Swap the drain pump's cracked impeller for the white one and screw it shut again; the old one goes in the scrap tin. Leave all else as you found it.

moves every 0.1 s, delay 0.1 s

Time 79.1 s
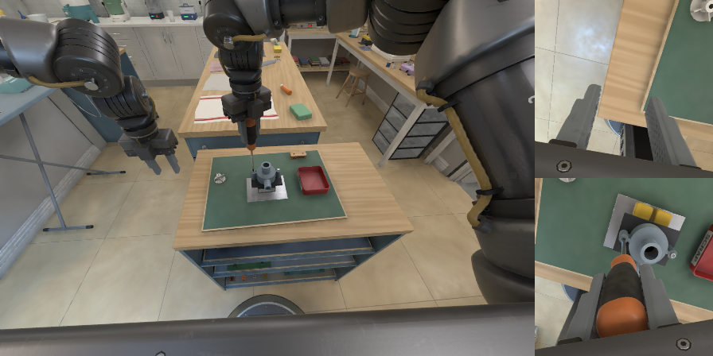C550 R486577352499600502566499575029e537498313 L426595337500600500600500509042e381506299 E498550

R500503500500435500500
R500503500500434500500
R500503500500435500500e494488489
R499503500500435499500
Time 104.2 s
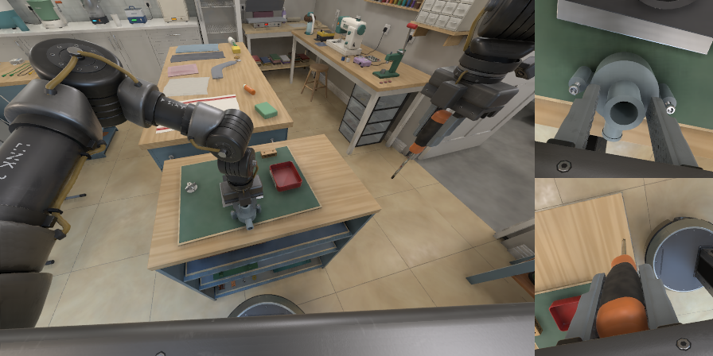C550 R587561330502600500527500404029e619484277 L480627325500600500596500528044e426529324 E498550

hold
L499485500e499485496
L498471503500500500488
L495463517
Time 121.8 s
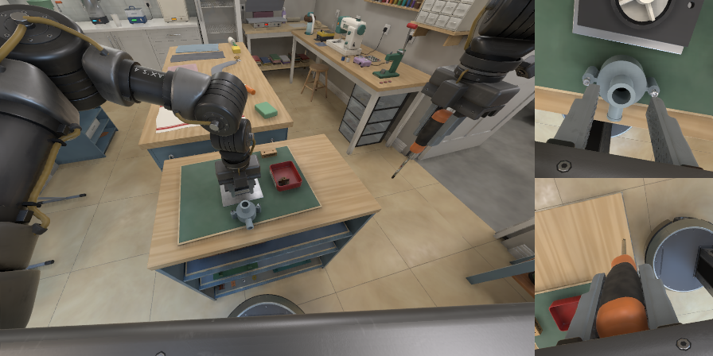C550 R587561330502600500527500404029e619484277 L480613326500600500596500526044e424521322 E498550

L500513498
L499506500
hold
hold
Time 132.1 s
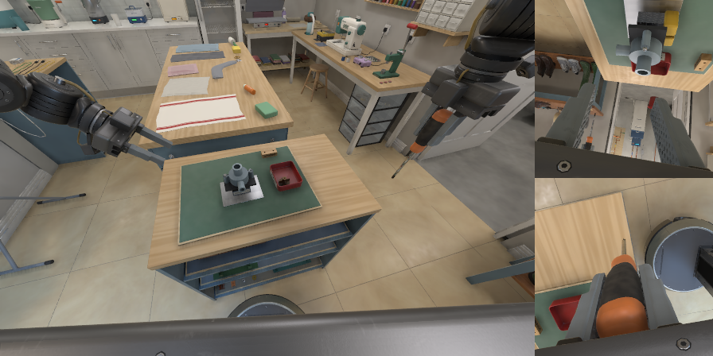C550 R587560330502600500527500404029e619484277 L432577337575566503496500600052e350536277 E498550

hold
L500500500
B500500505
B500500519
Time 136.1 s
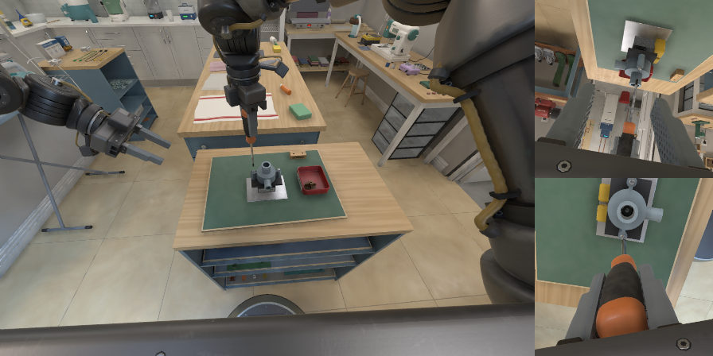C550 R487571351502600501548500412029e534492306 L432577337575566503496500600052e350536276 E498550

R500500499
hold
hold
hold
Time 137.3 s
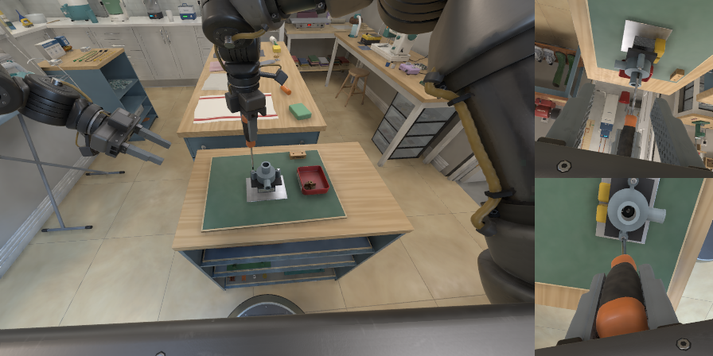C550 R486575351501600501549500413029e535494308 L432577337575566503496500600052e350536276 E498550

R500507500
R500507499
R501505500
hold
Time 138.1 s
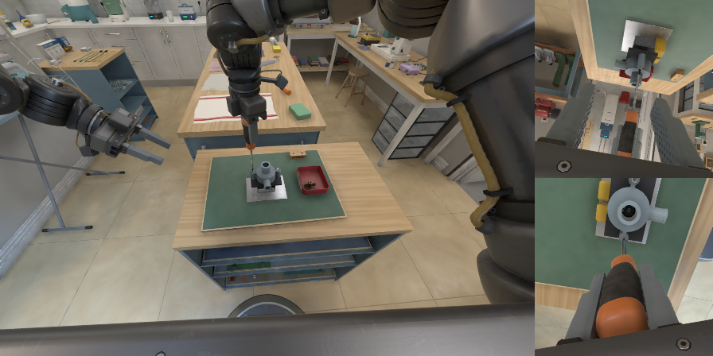C550 R486576352501600501548500413029e536495310 L432577337575566503496500600052e350536276 E498550

R500505500500548499500
R500505500499563499500
R501505500499565500500e500511507
R501505500499564500500e501505504
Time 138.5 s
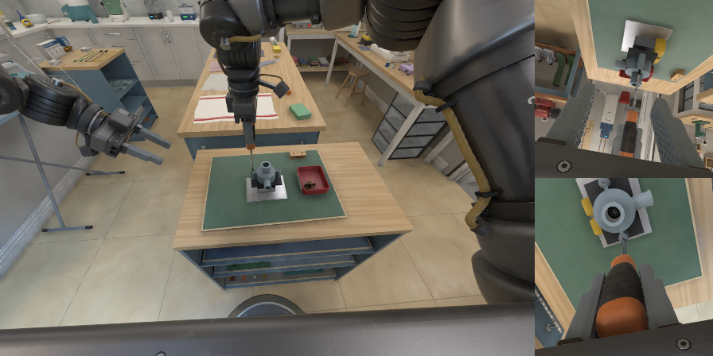C550 R486576351501600500478500402029e535498312 L432577337575566503496500600052e350536276 E498550

R500505500500564500500e501502502
R500505500500565499500e500502501
R500505500500565499500e500504502
R500505501499564499500e501505503
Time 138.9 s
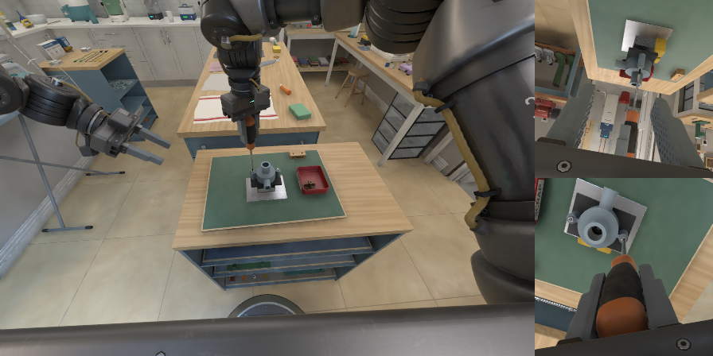C550 R486576351500600499412500453029e536499313 L432577337575566503496500600052e350536277 E498550

R500505501499564500500e502503503
R500505501500565500500e502501502
R500505501500565500500e503503503
R500505501500564499500e502504503
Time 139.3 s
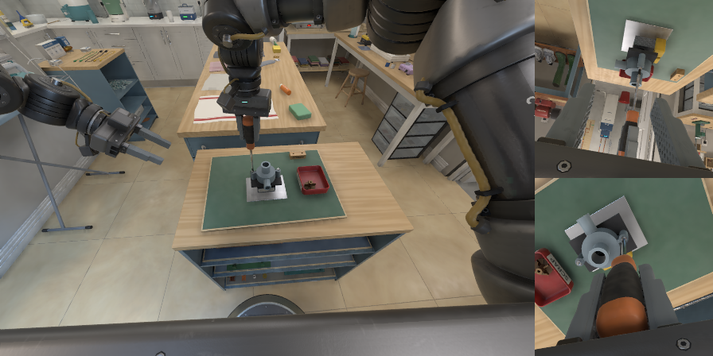C549 R486576352499600499407499537029e537499313 L432577337575566503496500600052e350536277 E498550

R500505502499564499500e502502501
R501505502499564500500e502501502
R501505501500564500500e503502502
R501505501500565499500e502502502
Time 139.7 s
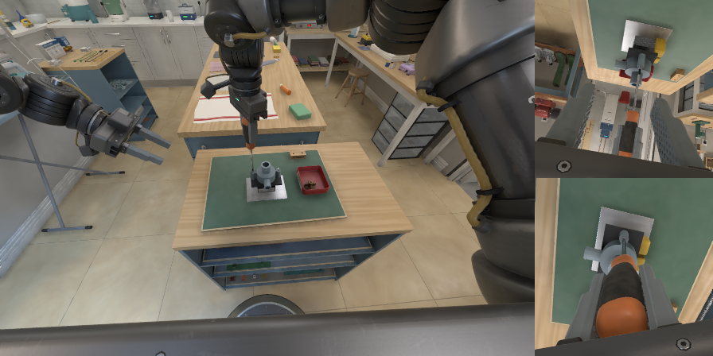C550 R486576352498600500468500595029e538499313 L432577337575566503496500600052e350536277 E498550

R501505501500565499500e501502502
R501505501500564499500e500502501
R502505501500564499500e499501500
R502505501500564500500e499501500
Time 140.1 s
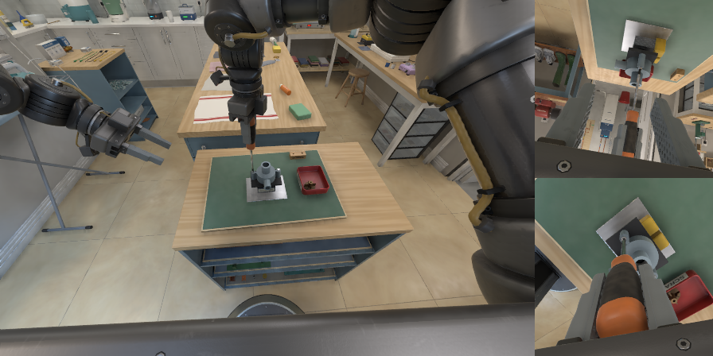C550 R486576352498600501551500586029e538499314 L432577337575566503496500600052e350536277 E498550

R502505501500560500500e499502501
R502505501500541499500
hold
hold
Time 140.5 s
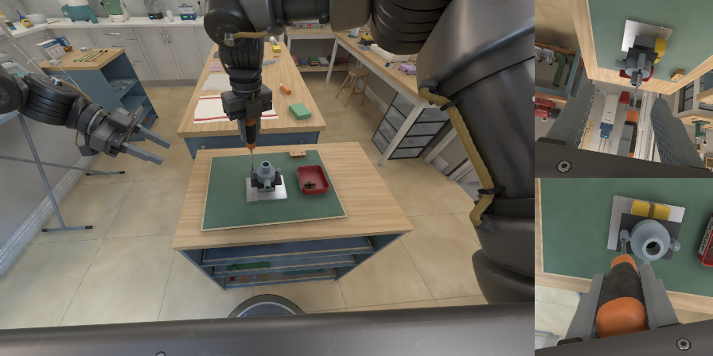C550 R486576352499600502590500545029e538499314 L432577337575566503496500600052e350535277 E498550

hold
hold
R501500501
R501496501500496499500
R500495500500476499500
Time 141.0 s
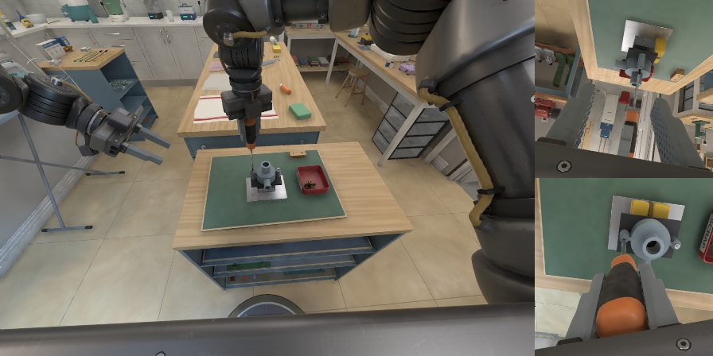C550 R486576352499600501589500546029e538499313 L432577337575566503496500600052e350535276 E498550

R500496500500454500500
R500498499500440500500e498487490
R500499499500437500500
R500500499500437500500
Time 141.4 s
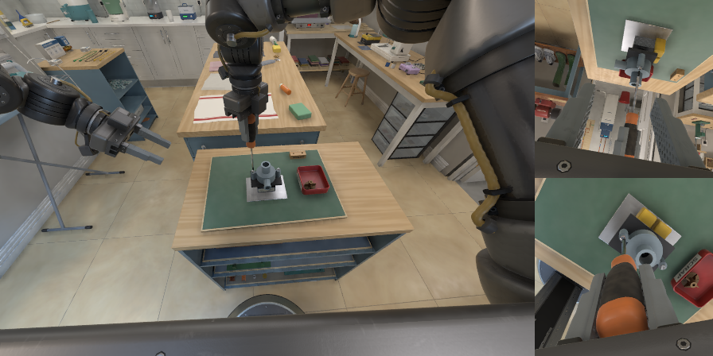C550 R486575352499600501538500593029e537494310 L432577337575566503496500600052e350535276 E498550

R499500500500437500500
R500500500500436500500
R500499499500436501500e497493494
R500499499500436501500e499497498
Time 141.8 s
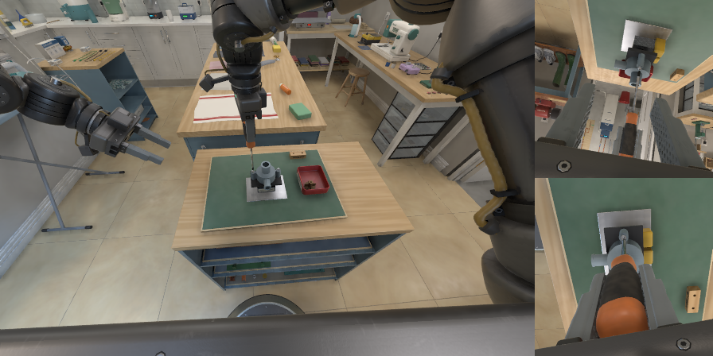C550 R486575352499600499454500589029e535491306 L432577337575566503496500600052e350535276 E498550

R500499499500436500500e498499499
R500500499501436500500e498501500
R500500499500436500500e498501499
R501500499500437500500e498500499
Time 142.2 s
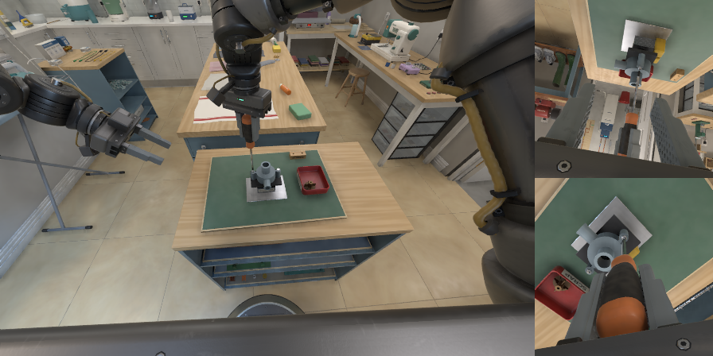C550 R486575351499600498403500523029e534491306 L432577337575566503496500600052e350535276 E498550

R501499499500436500500e497500499
R501500499500436500500e498500499
R501500500500436500500e498500499
R501500500500436500500e499499499
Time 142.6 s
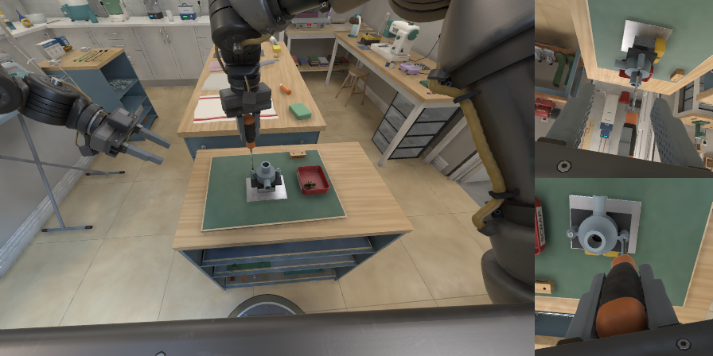C550 R486575351501600499419500441029e533491306 L432577337575566503496500600052e350535276 E498550

R501500500500436500500e500500500
R501500500500436500500e500500500
R501500500500437500500e500499499
R501499500500436500500e500498499
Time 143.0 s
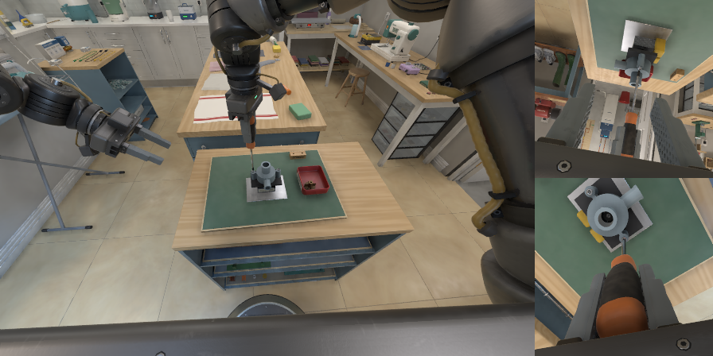C550 R486575351502600500493500400029e533491305 L432577337575566503496500600052e350536276 E498550

R500500500500440500500e501500500
R500503500499460500500
R500507500
R500506500500497500500
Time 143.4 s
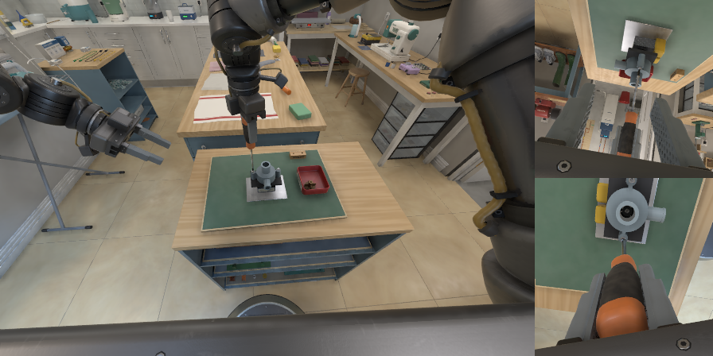C550 R486576351501600501548500412029e533491306 L432577337575566503496500600052e350535276 E498550

hold
hold
hold
hold
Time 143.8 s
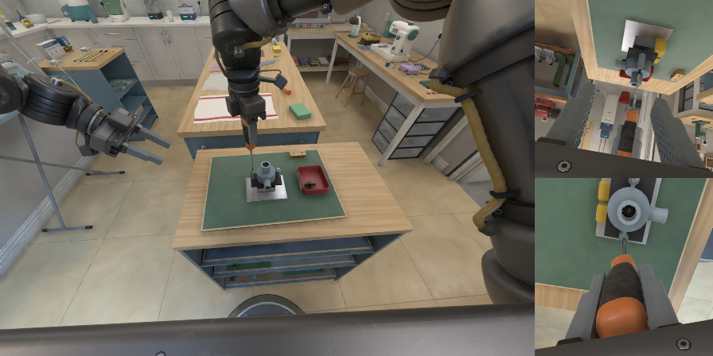C550 R486576351501600501548500412029e534491306 L432577337575566503496500600052e350535276 E498550

R501504500499524500500
R500504499499548500500
R500504500499563500500
R499504500499565500500
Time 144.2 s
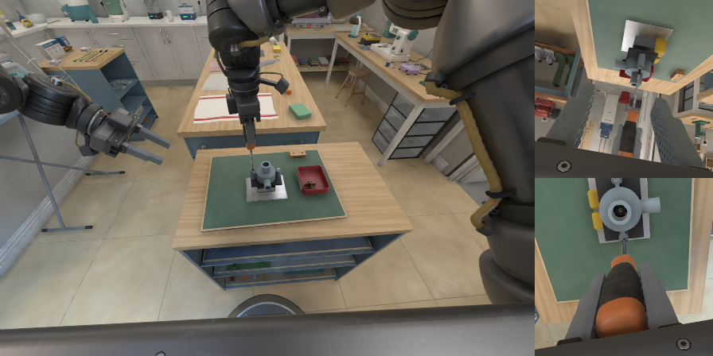C550 R486576351502600500500500400029e534494308 L432577337575566503496500600052e350535276 E498550

R499504500499565500500
R500504500500564500500
R500504501500564500500e504509508
R501503501500565501500e504502504
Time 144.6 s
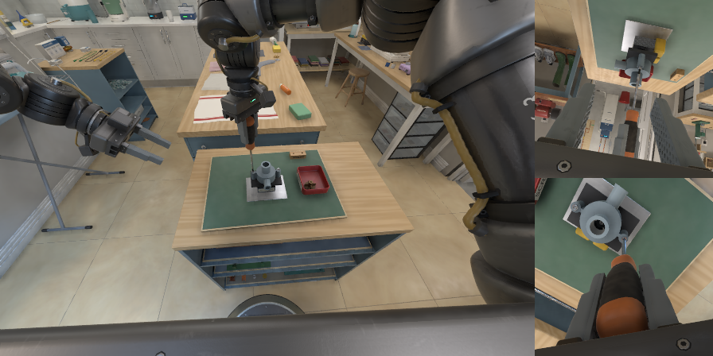C550 R486576351501600499424500435029e535499312 L432577337575566503496500600052e350535276 E498550

R501503501500565500500e504502503
R500503501500565500500e504503503
R500503501500565500500e503502502
R500503501500565500500e503501502
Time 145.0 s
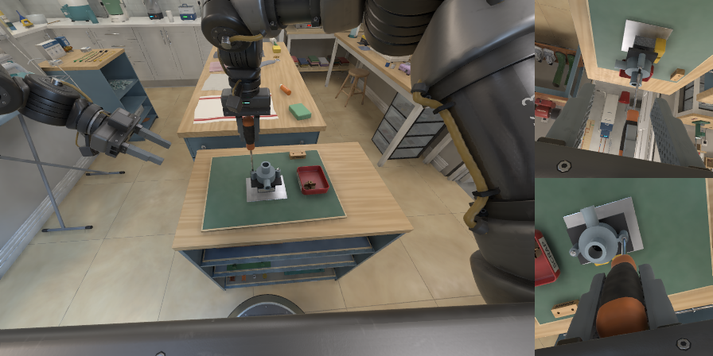C550 R486576352499600498401500515029e536499313 L432577337575566503496500600052e350536276 E498550

R501503501500566500500e504502503
R501503501500565500500e504502503
R501503501500565500500e503501502
R501503501500565499500e502500501
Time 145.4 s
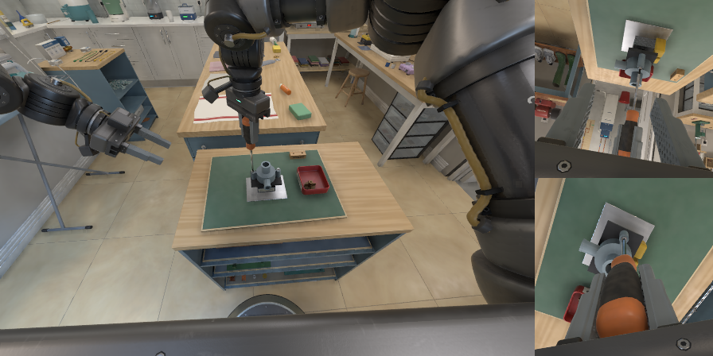C550 R486576352498600499448499585029e538499314 L432577337575566503496500600052e350535276 E498550

R501503501500566499500e501500501
R502503501500565499500e501500500
R502503500500565499500e500501500
R502503500500565499500e499500499
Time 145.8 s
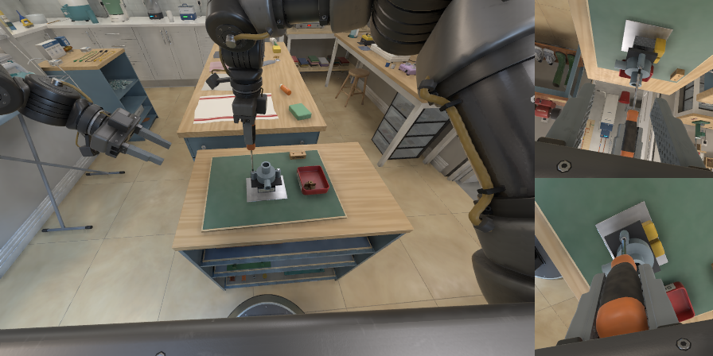C550 R486577352498600501532500595029e539499314 L432577337575566503496500600052e350536276 E498550

R502503501500565499500e497500499
R501503501499561499500e497502499
R501503501499541499500
R501503500500518499500
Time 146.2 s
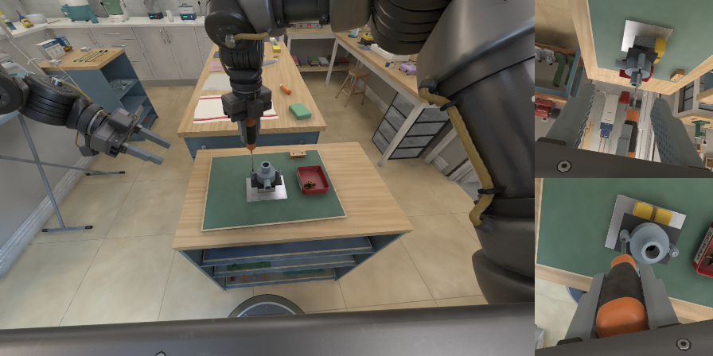C550 R486577352499600501588500547029e538499314 L432577337575566503496500600052e350536276 E498550

hold
hold
hold
R501499500
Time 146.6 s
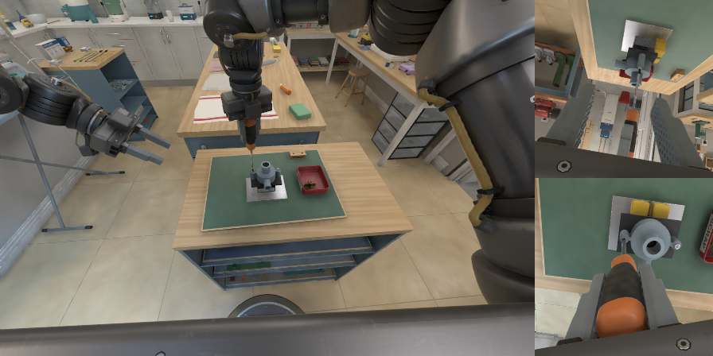C550 R486577352499600502590500544029e538499314 L432577337575566503496500600052e350536276 E498550

R501496500500497499500
R500495500500477499500
R500496500500454500500
R500498499500440500500
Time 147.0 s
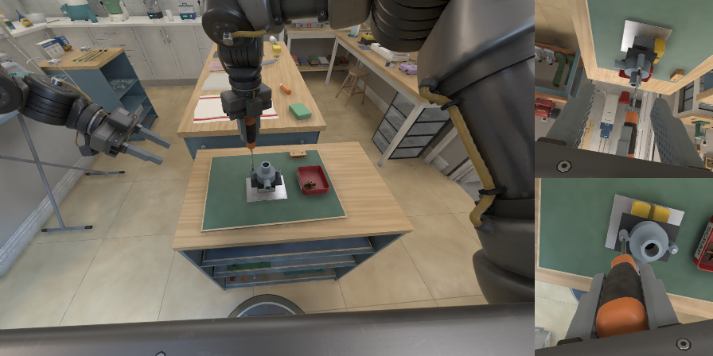C550 R486575352499600501573500568029e537497312 L432577337575566503496500600052e350535276 E498550

R500500500500437500500e498486489
R500500500500436500500
R500500500500436500500
R499499499500437500500
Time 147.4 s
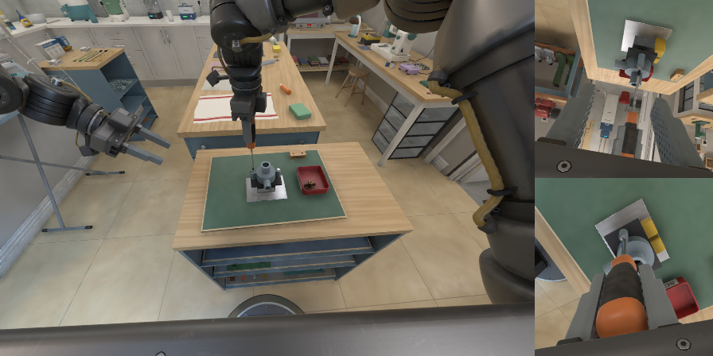C550 R486576352499600500495500600029e536493308 L432577337575566503496500600052e350536276 E498550

R500499499500437500500e497496495
R500499499500437500500e499499498
R500500499500436501500e500500500
R500500499500436500500e498500499
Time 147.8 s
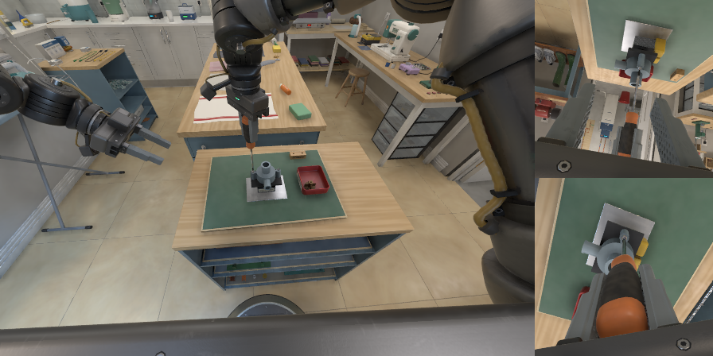C550 R486575351499600499421500561029e535491306 L432577337575566503496500600052e350536276 E498550

R501500499500436500500e498500499
R501499499500437500500e498500499
R501499499500437500500e498500499
R501500500500436500500e498500499
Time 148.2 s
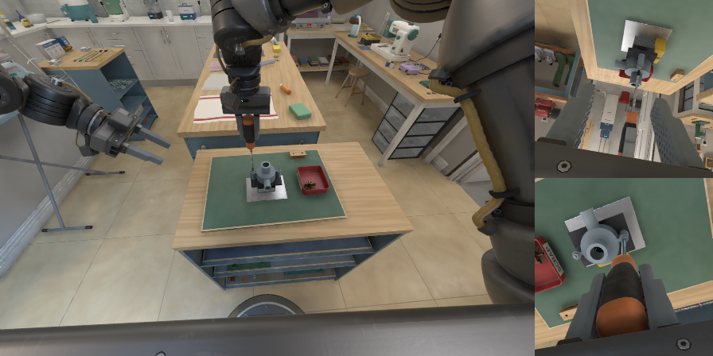C550 R486575351500600498402500480029e534491306 L432577337575566503496500600052e350536276 E498550

R500500500500436500500e498500499
R500500500500436500500e499500499
R501499500500436500500e500499499
R501499500500436500500e501500500
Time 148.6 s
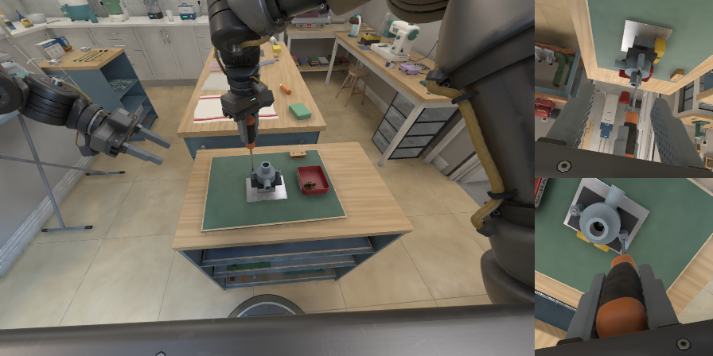C550 R486575351502600499452500412029e533491306 L432577337575566503496500600052e350536276 E498550

R501499500500436500500e501500500
R501500500500436500500e501500500
R501501500499440500500e501500500
R500504500499460500500
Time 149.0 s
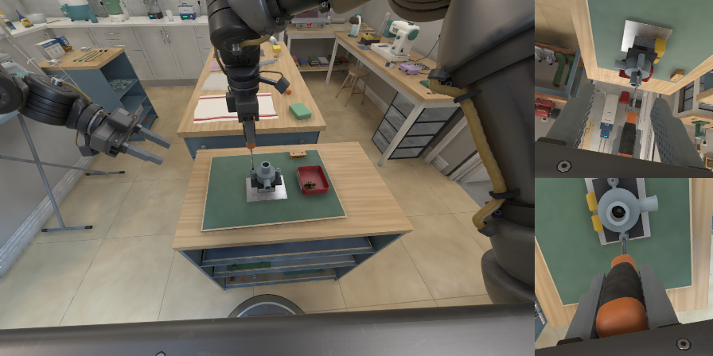C550 R486575351502600500534500406029e534491306 L432577337575566503496500600052e350535276 E498550

R500507500
R500506499
R501503499500500500500
hold
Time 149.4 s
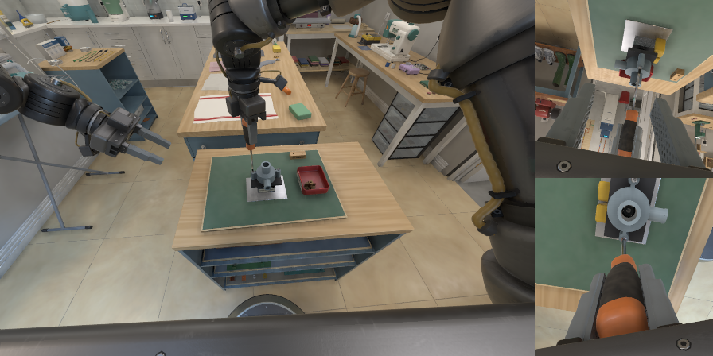C550 R486577351501600501548501412029e534491306 L432577337575566503496500600052e350536276 E498550

hold
hold
R500504500499524499500
R500504499499549499500
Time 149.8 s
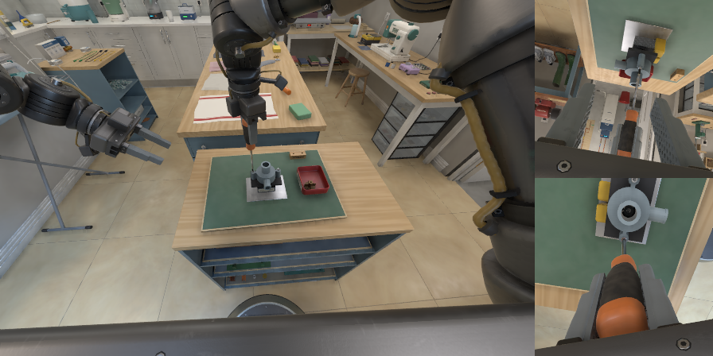C550 R486577351501600501541500409029e534492307 L432577337575566503496500600052e350536276 E498550

R499504499499563500500
R500504500500564500500
R500504500500565501500
R500504501500565501500
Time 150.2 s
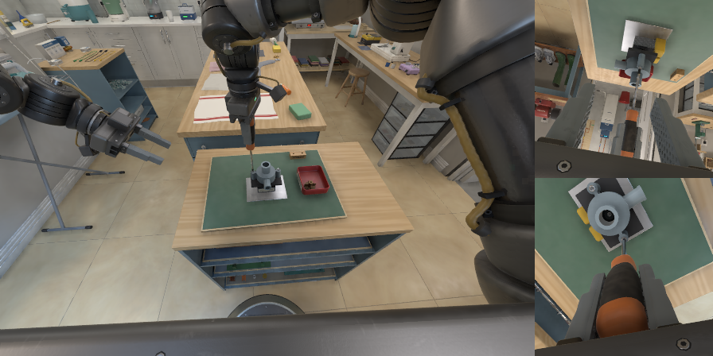C550 R486577351502600500458501409029e534497311 L432577337575566503496500600052e350536276 E498550

R500504501499565501500e503509508
R500504502499565501500e502505505
R500504501500565500500e503503503
R500504501500565500500e503503503
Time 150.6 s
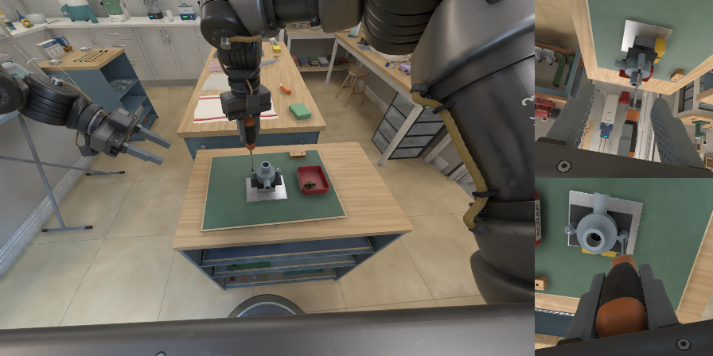C550 R486577351500600498404500473029e535499313 L432577337575566503496500600052e350536276 E498550

R500504501500565500500e504502503
R500504501500565500500e504501502
R501504501500565500500e503502504
R501504501500565500500e503503504
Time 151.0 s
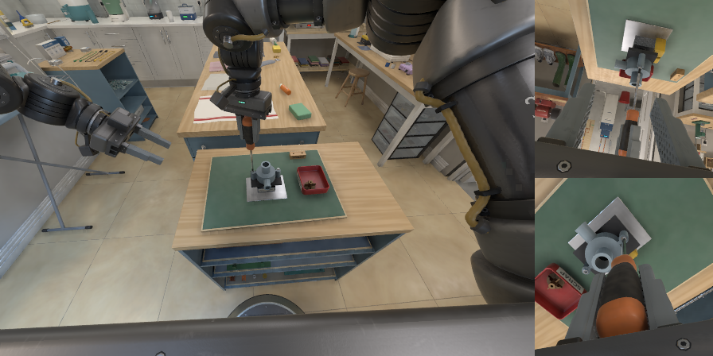C550 R486577352498600499417499555029e537499313 L432577337575566503496500600052e350536276 E498550

R501504502500566499500e503502502
R501504501500565499500e501500500
R502504501500565499500e501501501
R502504501500565499500e501502501
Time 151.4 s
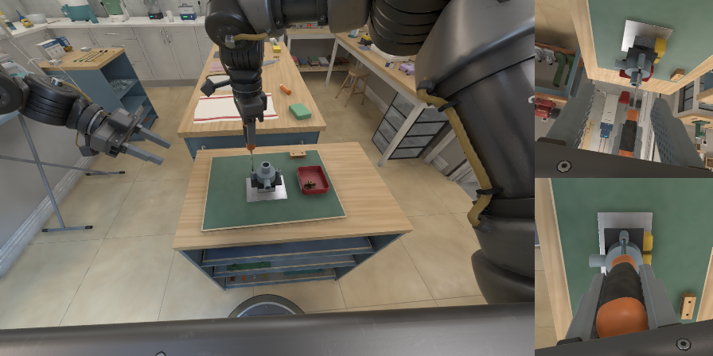C550 R486577352498600500488499599029e538499314 L432577337575566503496500600052e350536277 E498550

R502504501499566500500e500501501
R502504500499565499500e499501500
R501504500500565499500e497500499
R501504500500561499500e496502500
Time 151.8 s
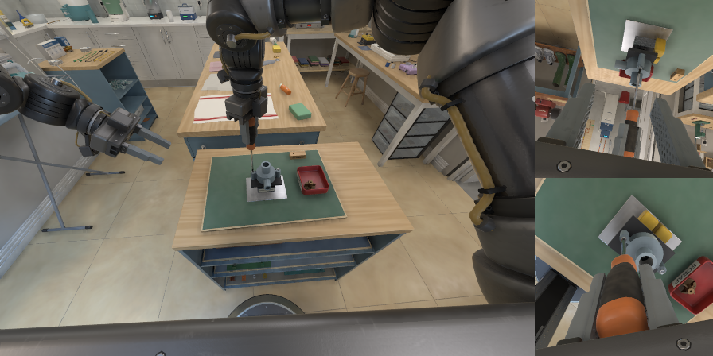C550 R486577352498600502568500573029e539499314 L432577337575566503496500600052e350536276 E498550

R501504500499542499500
hold
hold
hold
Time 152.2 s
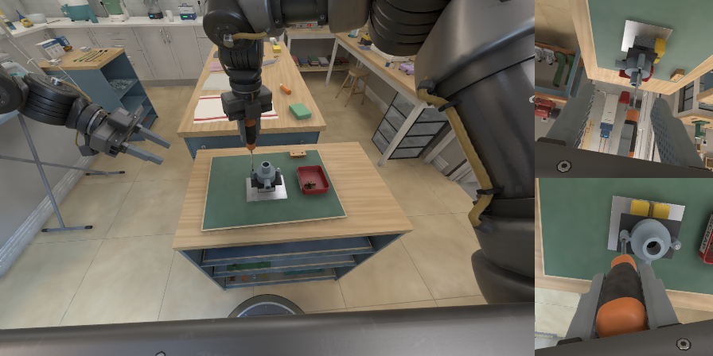C550 R486577352499600502589500545029e538499314 L432577337575566503496500600052e350535276 E498550

R501504500500501499500
hold
hold
R501499500
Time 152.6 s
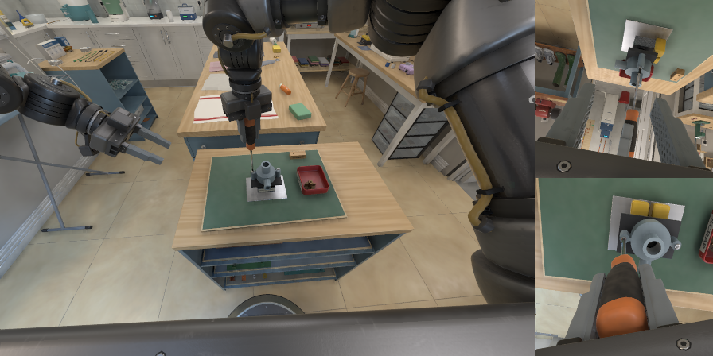C550 R486577352499600502590500544029e538499314 L432577337575566503496500600052e350535276 E498550

R501496500500497500500
R501495500500477500500
R500497500500454500500
R500498499500440499500e496487490
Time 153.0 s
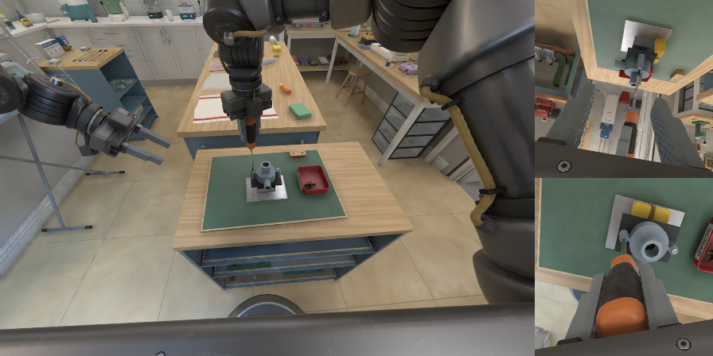C550 R486575352499600501573500568029e538497312 L432577337575566503496500600052e350535276 E498550

R499499499500437500500
R499499500500436500500
R500500500500437500500e496488489
R501500500500437500500
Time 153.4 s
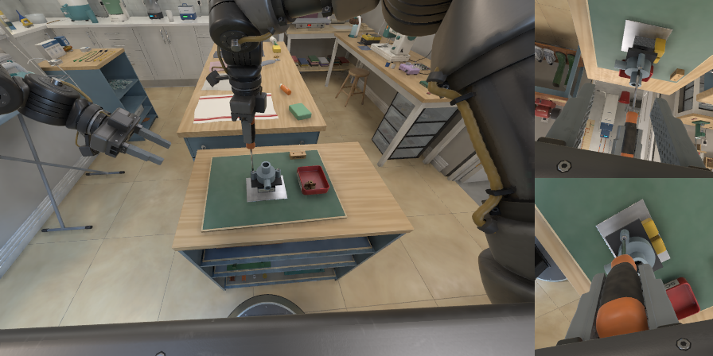C550 R486576352499600500495500600029e536493308 L432577337575566503496500600052e350536276 E498550

R500499499500437500500e497493492
R500500499500436500500e499499498
R500499500500436501500e499501500
R500500500500436500500e498501500
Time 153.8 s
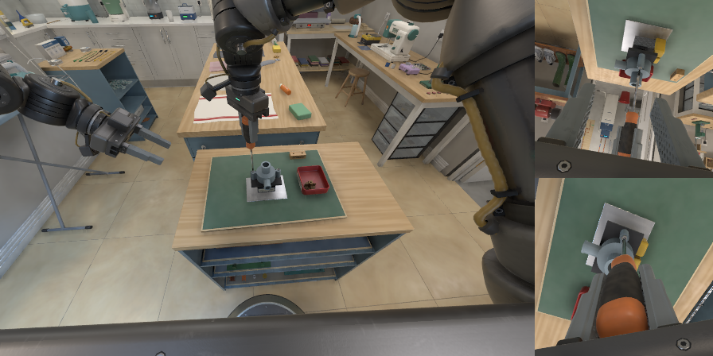C550 R486576351499600499421500561029e535491306 L432577337575566503496500600052e350536276 E498550

R500500499500437500500e498501500
R500500498500437500500e498500499
R501499499500436500500e498500499
R501499499500436500500e498500499
